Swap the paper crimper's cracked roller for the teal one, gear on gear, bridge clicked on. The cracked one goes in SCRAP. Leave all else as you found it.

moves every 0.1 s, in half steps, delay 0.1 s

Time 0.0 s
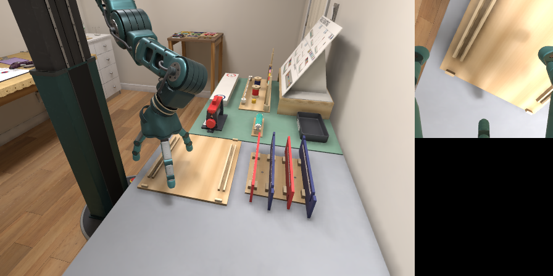C534 R470596367500600500597500477148t500416653i573542653m427542653e447524414

hold
R499498490496510499500t500506500i495497500m505497500
R498494474490524498500t500512500i490494500m510494500
R491488456484540498500t500511500i490494500m510494500
R486484445477556497500t500508500i491495500m509495500
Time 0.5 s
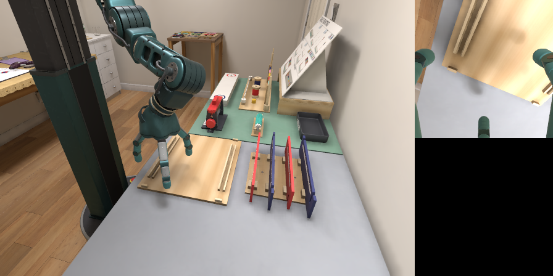C534 R469595364500600495594498466133t500425653i565537653m435537653e447522413

R479480440475568497500t500506500i491495500m509495500
R476478443475570497500t500505500i491495500m509495500
R474478447473570495500t500506500i491495500m509495500
R474480453473570495500t500507500i491495500m509495500
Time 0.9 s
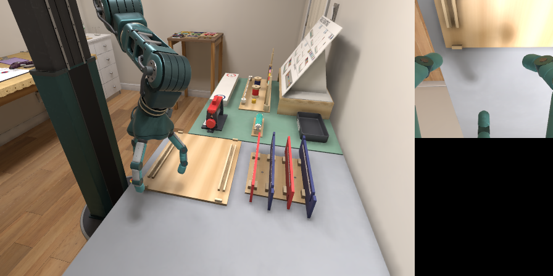C534 R465591350496597477567486427111t500433653i554531653m446531653e446512405

R471482458475570494500t500508500i490494500m510494500
R471480461473570492500t500508500i490494500m510494500
R470484468475570491500t500508500i490494500m510494500
R468484475475568488500t500508500i496498500m504498500
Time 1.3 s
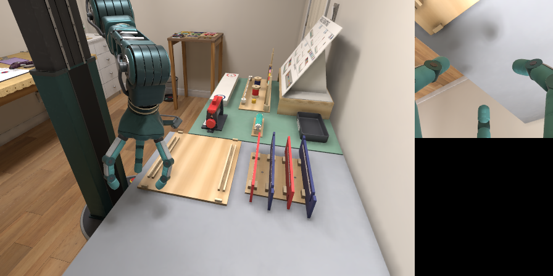C534 R459587342486593465527469409090t500442653i544525653m456525653e441515403

R465486487476568484500t500508500i495497500m505497500
R458490499476568481500t500510500
R452490513478568480500t500505499i492496498m508496498
R447490526479568478500t500521495i473484490m527484490
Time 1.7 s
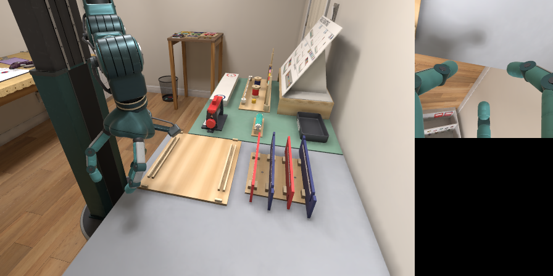C534 R450584339475587458470452418070t500454653i537521653m463521653e433526408

R440490538481568477500t500504500i501500500m499500500
R434492550482568476500t500499501
R428494558486568474500
R422494561488568473500
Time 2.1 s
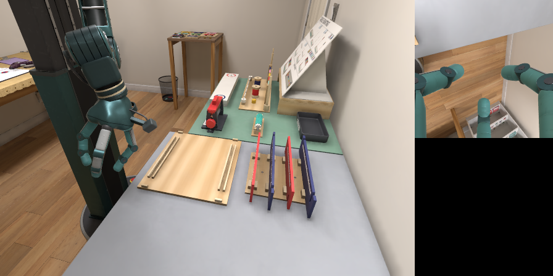C534 R436582348470587461427453451060t500460652i533519652m467519652e422542420

R420494561492568472500
R418494562498568472500
R417492561501570472500
R417488558503570472500
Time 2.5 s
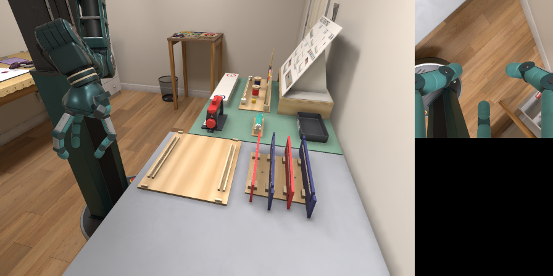C534 R421581360472591470406468491066t500459652i536521652m464521652e411552435

R415484556506568472500
R414482558509568472500
R415478559512566472500
R418472562513566471500
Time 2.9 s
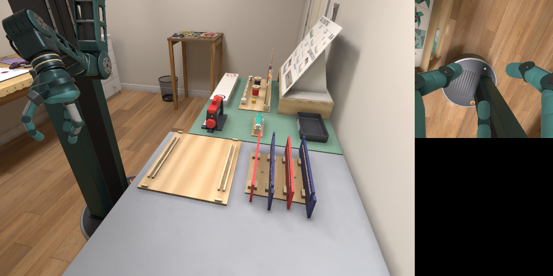C534 R401578375483598489411490545066t500459652i536521652m464521652e403555444

R431472558512558475500
R448476547509544480500
R470486529506526489500
R488494511503512497500
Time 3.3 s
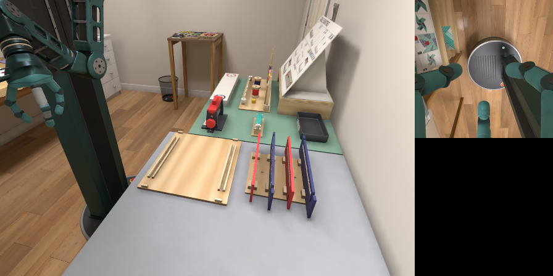C534 R388572387499600499434500575066t500459652i536521652m464521652e397556448

hold
hold
hold
B500500503
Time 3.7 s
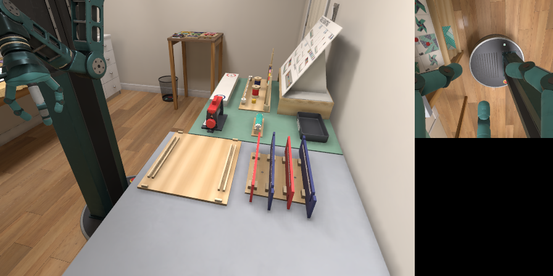C534 R387572387500600500436500577066t500459652i536521652m464521652e396556448

B500500510
B500500520
R503500500 B500500530
B500500540
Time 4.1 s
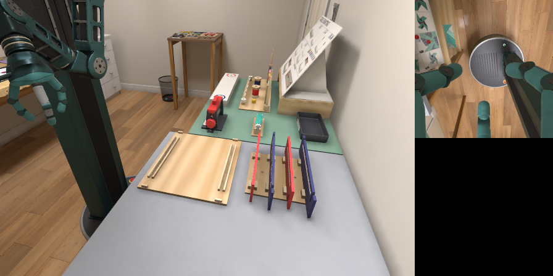C534 R390572387499600500433500574066t500459652i536521652m464521652e397556448

B500500548
B500500556
B500500563
R501500501 B500500568
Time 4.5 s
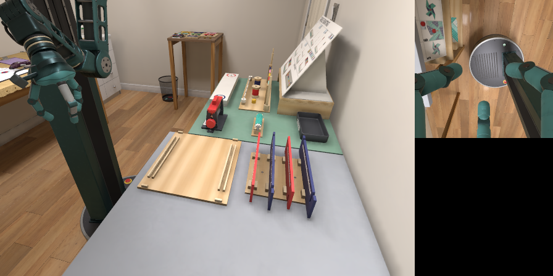C534 R404572389499600500422500563066t500459652i536521652m464521652e400556450

B500500573
B500500577
B500500580
B500500581
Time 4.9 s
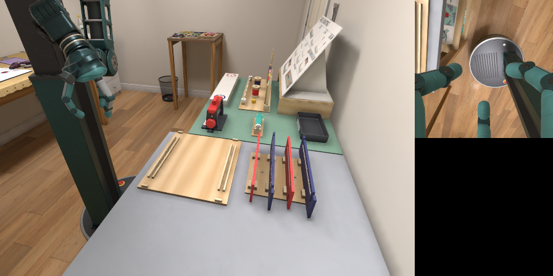C534 R422572395499600500410500544066t500459652i536521652m464521652e405556454

B500500582
R500500500501498499500 B500500580
B500500578
R500500500500500500500 B500500574
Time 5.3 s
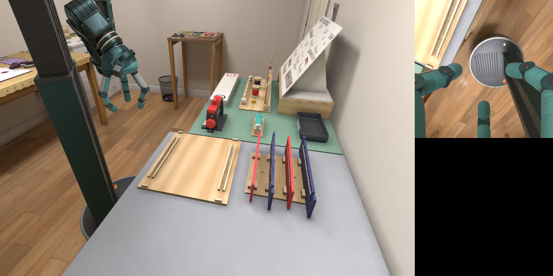C534 R440572407500600500402500520066t500459652i536521652m464521652e409556459

B500500569
B500500563
B500500555
B500500547
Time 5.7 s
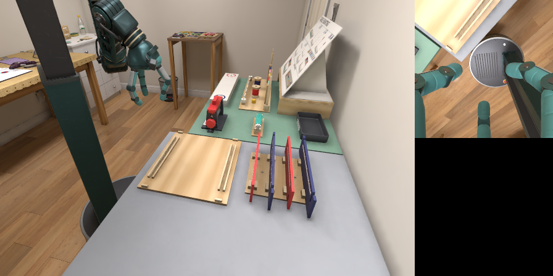C534 R453572419500600500400500501066t500459652i536521652m464521652e412556464

R499500499 B500500539
B500500530
B500500520
B500500510
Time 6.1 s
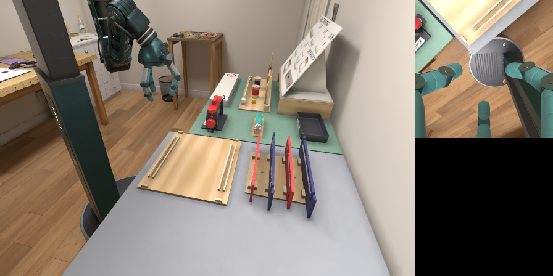C534 R458572427500600500401500490066t500459652i536521652m464521652e413556468

R499498499 B503500501
B512500492
B523500484
B535499477
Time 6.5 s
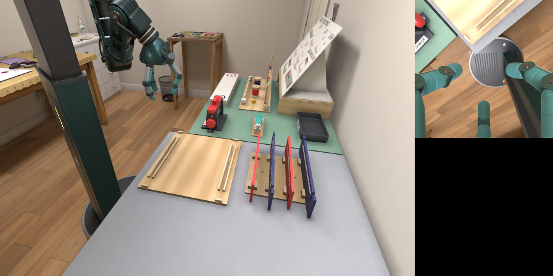C534 R459572427500600500401500489066t500459652i536521652m464521652e414556469

R508502506 B544499471
R507502504500502500500 B553498467
B559498463
R500500500 B564498460
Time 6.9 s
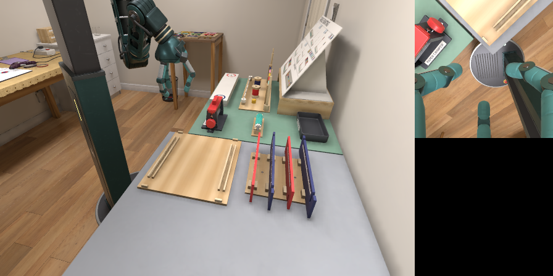C534 R469572434500600500400500498066t500459652i536521652m464521652e427556478

B566498459
B566497458
B565497459
B561498463
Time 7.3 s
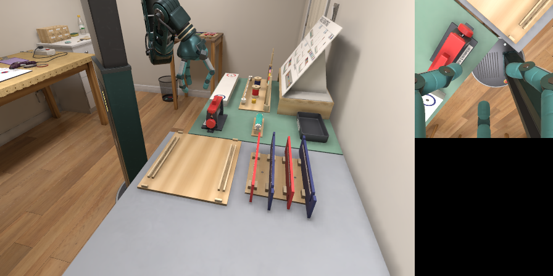C534 R487572443500600500401500513066t500459652i536521652m464521652e449556491

B554498468
B545499472
B536499477
B526499484
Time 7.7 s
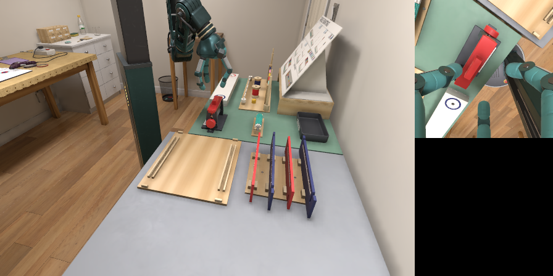C534 R502572448500600500402500522066t500459652i536521652m464521652e469556500

B515499491
hold
hold
hold
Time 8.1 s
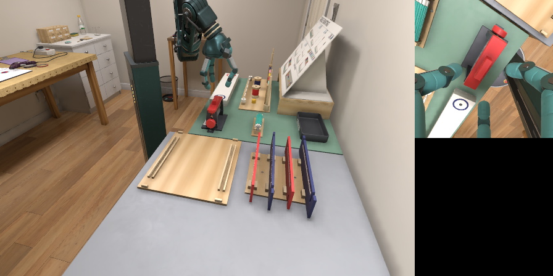C534 R505572448500600500403500524066t500459652i536521652m464521652e476556502

hold
hold
hold
R498518507t500505500i496498500m504498500
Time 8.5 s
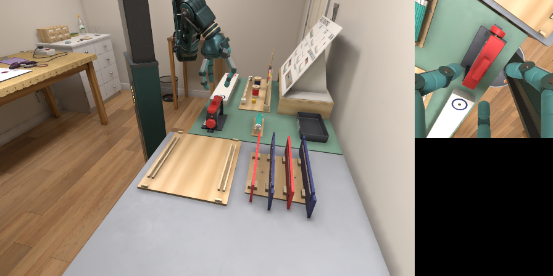C534 R504572448500600500403500524066t500459652i536521652m464521652e475556502

R493540513i491495500m509495500
R490558515500502500500t500505500i496498500m504498500
R491564514t500507500i495497500m505497500
R496556510t500511500i492496500m508496500
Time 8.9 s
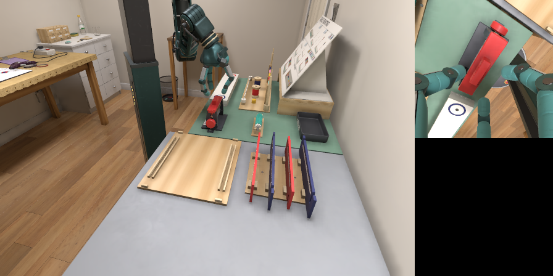C534 R503581451500600500403500525053t500465652i530517652m470517652e474558508

R500538503t500512500i490494500m510494500
R500520500t500512500i489494500m511494500
Rt500512500i489494500m511494500
Rt500502500i489494500m511494500
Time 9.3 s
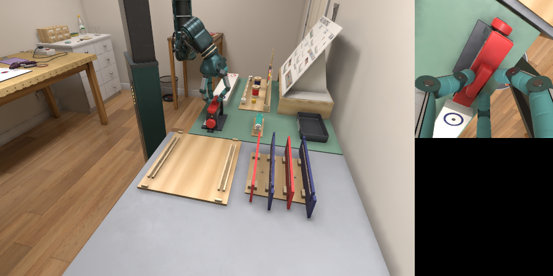C534 R503588451500600500403500525028t500478653i519511653m481511653e473559514

R499500501t500505497i495497497m505497497
Rt500519489i481489486m519489486
Rt500534478i468481468m532481468
Rt500541468i463479459m537479459
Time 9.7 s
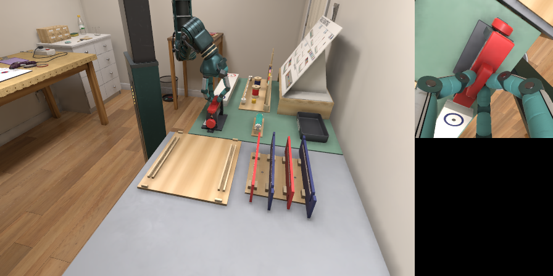C534 R503588451500600500403500525010t500480652i509505648m491505648e473559514

Ri467480464m533480464
Ri468481466m532481466
Ri469481466m531481466
Ri469481467m531481467
hold
Ri470481467m530481467
Rt500542468i470481467m530481467
Ri470481467m530480467
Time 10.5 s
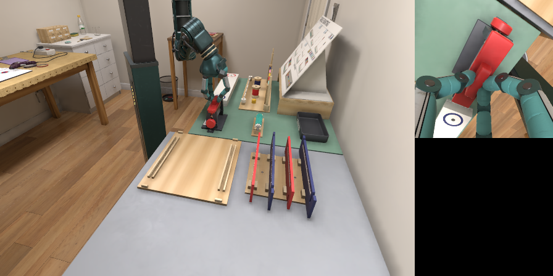C534 R502589451500600500403500525007t500479652i506504647m494504647e472559514

Ri470480467m530480467
R500492500t500542467i470480467m530480467
R500484500i471480468m529480468
R500476500i471480468m529480468
R499476501i471480468m529480468
R499476501i472480470m528480470
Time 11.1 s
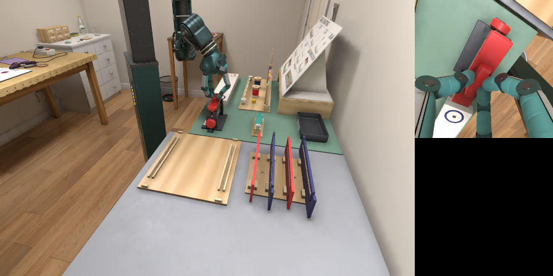C534 R502585451500600500403500525006t500479652i506503646m495503647e473558513

R500472500t500543467i472480470m528480470
R500476500t500541469i468482463m532482463
R500488500
hold
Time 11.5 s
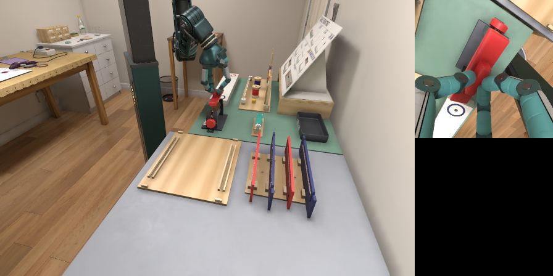C534 R502580451500600500403500525006t500479651i505503647m495503647e473558510

hold
R520500495500500506500
R543498490503500511500
R568498482505500517500
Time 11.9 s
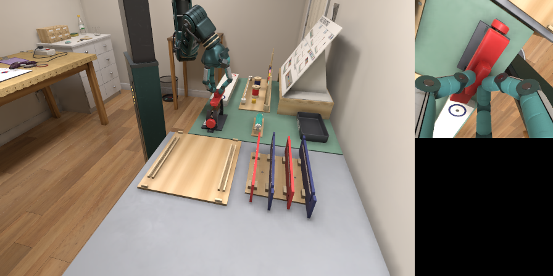C534 R505580451497600500403497525006t500479651i505503647m495503647e474558509

R583502476507500521500
R584524478507500521500
R571550482504500518500
R543572490501500510500
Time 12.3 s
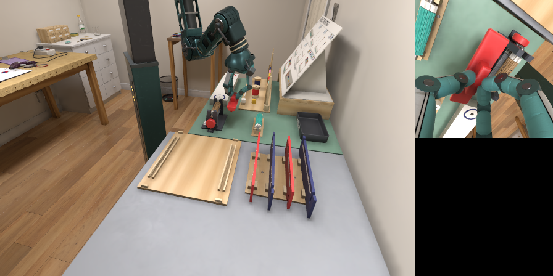C534 R521584446482598506405481524006t500479651i506503647m495503647e484554499

R514582497
R499570501
R497552500
R497536500
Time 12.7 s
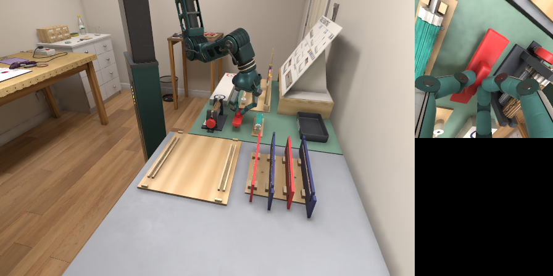C534 R525599445479598506406478524006t500479651i505503646m495503647e486554500

R500526500t500541470i469482464m531482464
R500512500500500500500t500532480i477487477m523487477
Rt500512494i498499497m502499497
Rt500496500i516509505m484509505
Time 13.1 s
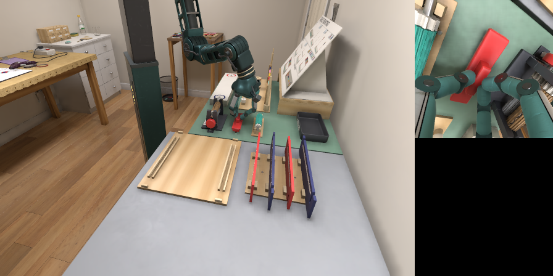C534 R525603445479598506405478524006t500479651i506503646m495503646e485554501

Rt500494501i518510506m482511506
Rt500493502i518510507m482511507
Rm491505503
Rt500499500i503502501m497502501
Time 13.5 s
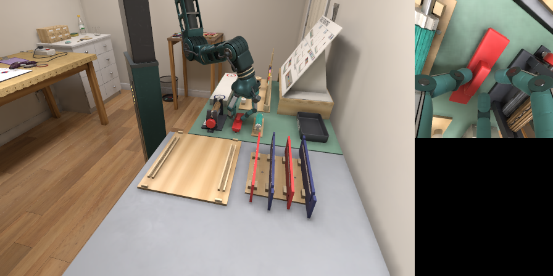C534 R525603445479598506405478524037t500473653i523513652m477513652e485555501

R500498500
Ri499499500m501500500
hold
hold
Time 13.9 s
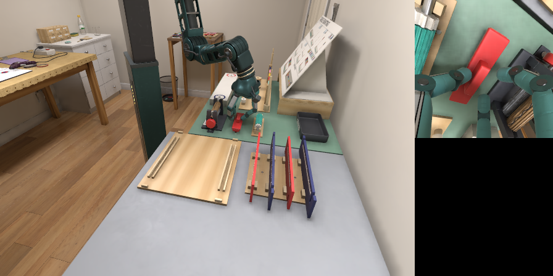C534 R525603445479598506405478524039t500473652i524514653m476514653e485554501

R500480500t500496500i503502500m497502500
R500458500t500490500i508505500m492505500
R499436499t500490500i509505500m491505500
R490426501500500497500
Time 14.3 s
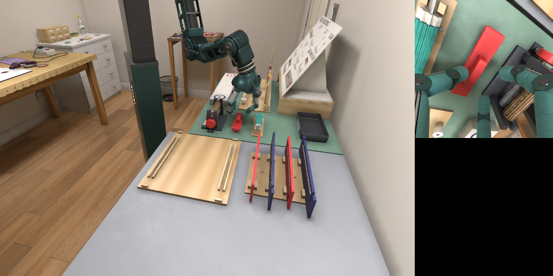C534 R525597445479598506405478524050t500466652i528516653m471516653e486554500

R459436506499500490500
R423456510495500483500
R404478512493500479500
R404494512495500477500
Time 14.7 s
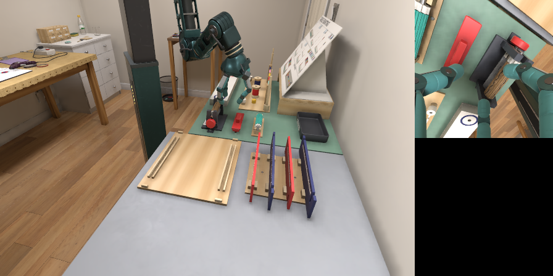C534 R514585446488599503404488525060t500462652i533519653m467519653e482555502

R426502510496500484500
R452504508497500491500
R479504504499500496500
hold
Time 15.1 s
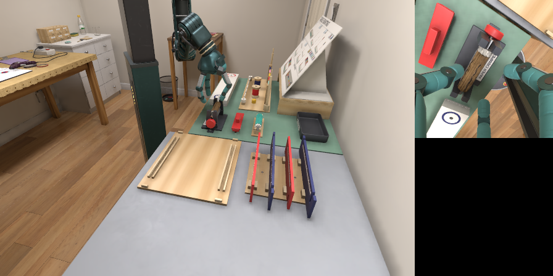C534 R500585448500600500403500525060t500462652i533519653m467519653e473558510

hold
hold
hold
hold
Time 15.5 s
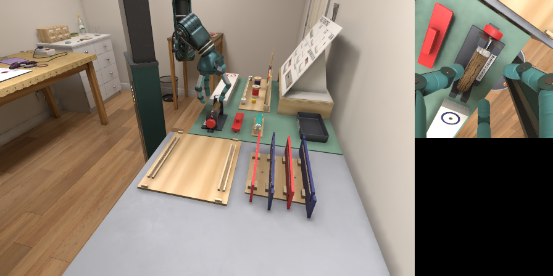C534 R500585448500600500403500525060t500462652i533519653m467519653e473558511

hold
R501514507
R504530516
R505546520
